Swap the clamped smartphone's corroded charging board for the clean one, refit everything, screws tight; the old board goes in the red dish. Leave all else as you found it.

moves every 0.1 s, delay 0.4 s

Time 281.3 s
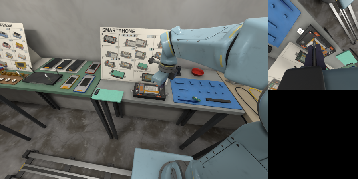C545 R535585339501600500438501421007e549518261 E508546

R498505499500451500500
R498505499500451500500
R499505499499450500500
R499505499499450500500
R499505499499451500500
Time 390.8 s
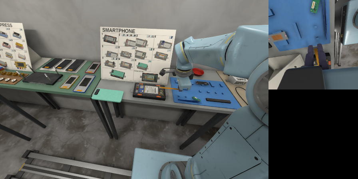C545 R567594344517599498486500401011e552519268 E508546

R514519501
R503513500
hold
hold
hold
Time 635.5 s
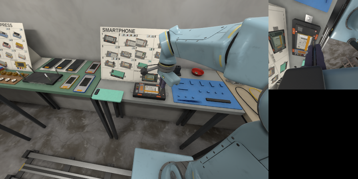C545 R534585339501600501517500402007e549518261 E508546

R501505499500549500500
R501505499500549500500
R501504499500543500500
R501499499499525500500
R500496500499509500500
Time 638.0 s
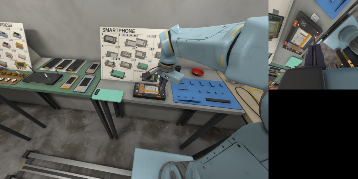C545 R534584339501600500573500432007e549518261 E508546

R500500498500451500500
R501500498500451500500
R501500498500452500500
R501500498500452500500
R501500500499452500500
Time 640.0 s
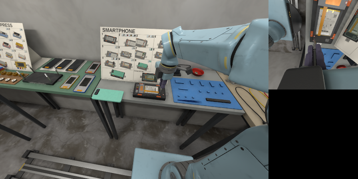C545 R534585338499600500489500599007e550518259 E508546

R499505501500550500500
R499505502500549500500
R499505502499549500500
R499505502499550500500
R500505502500549501500
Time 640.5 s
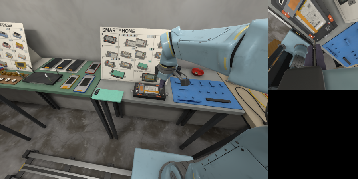C545 R534585338500600502578499562007e549518259 E508546

R500505502500550500500
R500505502500550500500
R500505501501549500500
R501505501501548501500
R501505502500550501500
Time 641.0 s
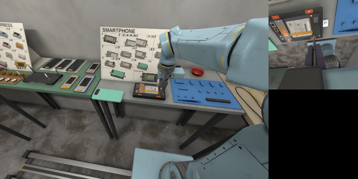C545 R533585339500600501599500484007e549518260 E508546

R501505501500551501500
R501505501500549500500
R501505501500549500500
R502505501500549501500
R502505500501550501500
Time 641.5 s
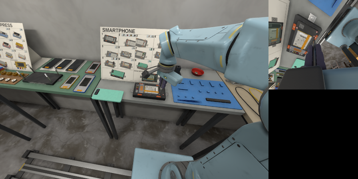C545 R534585339501600500538500408007e549518261 E508546

R501505500501550500500
R500505499501549499500
R501505499501548500500
R501502499501535501500
R501497499501516501500
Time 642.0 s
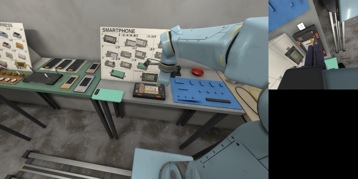C545 R535585339501600499448500414007e549518261 E508546

R500495500
R500496500
hold
hold
R499502501499478500500
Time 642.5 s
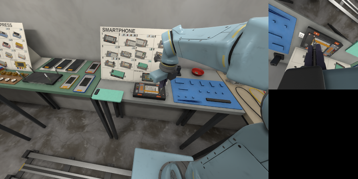C545 R535584339500600500414500449007e549518260 E508546

R498503502499457499500
R498502502499451499500
R499500501499452500500
R499500501499451500500
R499500500500450500500
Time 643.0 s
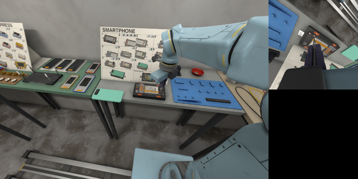C545 R535584339500600499428500431007e549518260 E508546

R499500499500450500500
R499500500499452500500
R498500500499452500500
R498500499500452500500
R499500498500452500500
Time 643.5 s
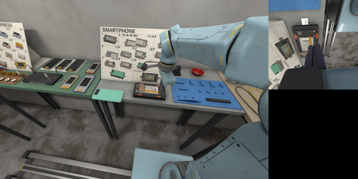C545 R534584339501600500522500402007e549518261 E508546

R500500499499452500500
R500500499499452500500
R499500499500453500500
R499500498500452500500
R500500498500452500500
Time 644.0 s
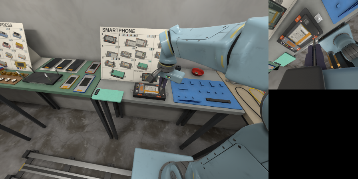C545 R534584339501600500591500459007e549518260 E508546

R500500498500452500500
R501500498500452500500
R501500499499452500500
R501501500499463500500
R500503500500487500500
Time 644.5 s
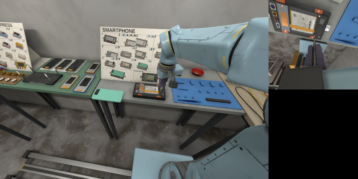C545 R533584338500600501592499538007e549518260 E508546

R500504500500507500500
R500504501500515500500
R500505501500523500500
R500505501501536500500
R500505502500545500500
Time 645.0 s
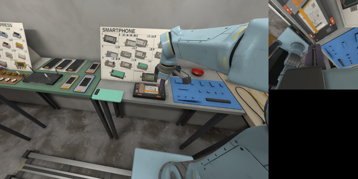C545 R534585338500600501559500581007e549518259 E508546

R500505502500548500500
R500505502500548500500
R500505502500549500500
R500505502500549500500
R500505502500550500500
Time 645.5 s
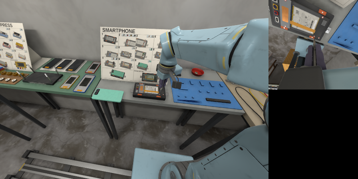C545 R533585338500600501594500535007e549518260 E508546

R501505502500550500500
R501505502500550501500
R502505501501551501500
R501505501500551500500
R501505501500550500500
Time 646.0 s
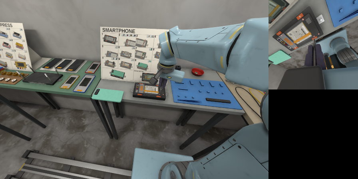C545 R534585339501600501584500446007e549518260 E508546

R501505501500550500500
R502505500501550501500
R502505500501550501500
R501505500501550500500
R501505500500550500500
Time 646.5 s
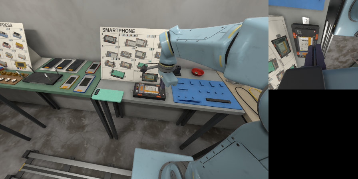C545 R534585339502600500496500400007e549518261 E508546

R501505499501550500500
R501505499501551500500
R500503499501541500500
R500498500500522500500
R500496501
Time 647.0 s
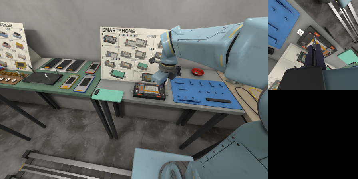C545 R535585339501600499417500444007e549518261 E508546

R500496501
hold
hold
hold
R500501500500479500500
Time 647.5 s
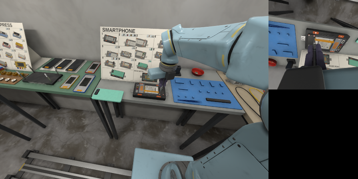C545 R535584339500600499402500478007e549518261 E508546

R500503500500457500500
R499502501500450500500
R499501501499450500500
R499500501499451500500
R499500501499451500500
R498500500500451500500
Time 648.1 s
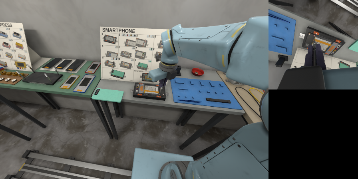C545 R535584339501600500420500440007e549518260 E508546

R498500500500451500500
R499500500499451500500
R499500501499451500500
R498500499500452500500
R498500499500452500500
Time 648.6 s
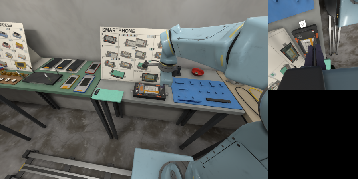C545 R534584339501600500501500400007e549518261 E508546

R499500499500452500500
R500500499500453500500
R500500498500452500500
R500500499499452500500
R500500499499452500500
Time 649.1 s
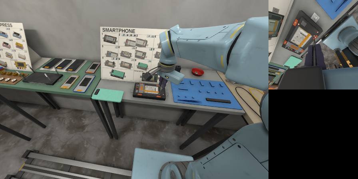C545 R534584339501600501575500434007e549518260 E508546

R500500498500452500500
R500500498500453500500
R501500498500452500500
R501500499500453500500
R501501499500468500500
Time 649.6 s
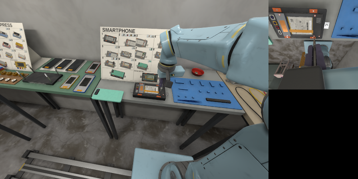C545 R534584338500600500596500528007e549518260 E508546

R500504500500487500500
hold
hold
hold
R500500500
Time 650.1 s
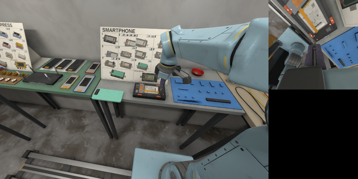C545 R534584338500600500554500584007e549518259 E508546

R500498500
hold
R500499501500501500500
R500502501500505500500
R500504500500510500500
R499504500500514500500
R499505500500519500500
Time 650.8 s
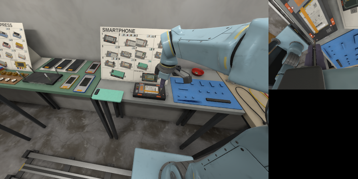C545 R534584338500600501552500586007e549518259 E508546

R499505501500531500500
R499505501500543500500
R499505501500548500500
R500505501500549501500
R500505502499549501500
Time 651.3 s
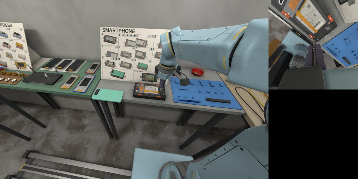C545 R534585338500600501569499572007e549518259 E508546

R500505502499549500500
R500505501500549500500
R501505502500549501500
R501505501500550501500
R501505501500550500500
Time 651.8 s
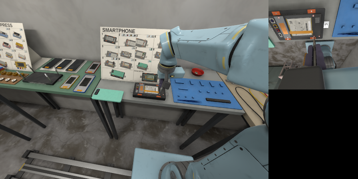C545 R534585339501600501599500485007e549518260 E508546

R501505501500549500500
R501505501500549501500
R501505500501550500500
R501505500501549500500
R501505500500549501500
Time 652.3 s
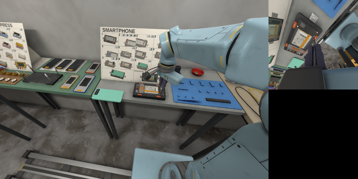C545 R534585339501600501547500412007e549518261 E508546

R501505500500550501500
R501504500500543500500
R500499500501525500500
R500495500
R500495499
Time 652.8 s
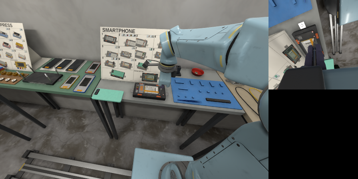C545 R535585339501600499457500410007e549518261 E508546

hold
hold
R499501501499480500500
R499503502499459500500
R499503501500451500500
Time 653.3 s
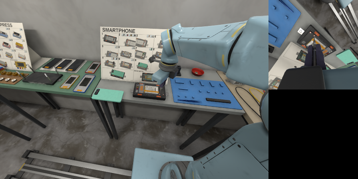C545 R535584339501600500432500427007e549518260 E508546

R498501500500451500500
R498500500499451500500
R499500500499452500500
R499500500499451500500
R498500499500451500500
